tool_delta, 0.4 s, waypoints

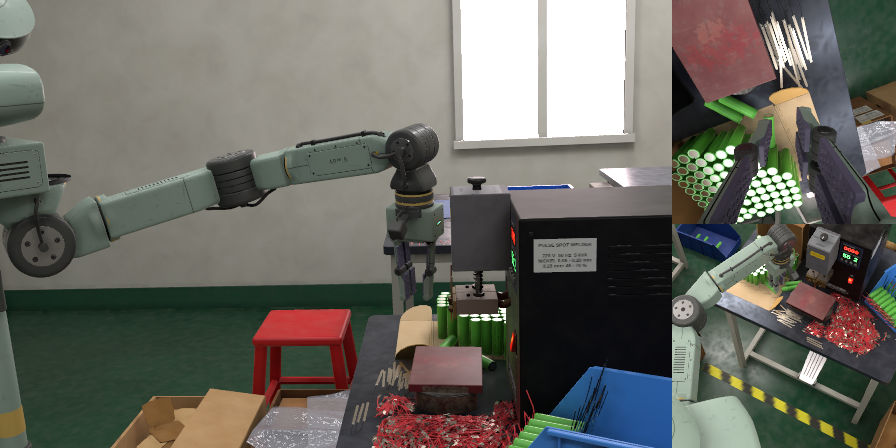R 118 391 1285, 1 100 8, -87 -3 49, 24. Camera 529, -1 21 98, 100 6 0

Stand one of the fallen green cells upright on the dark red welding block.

R448474529501500496500
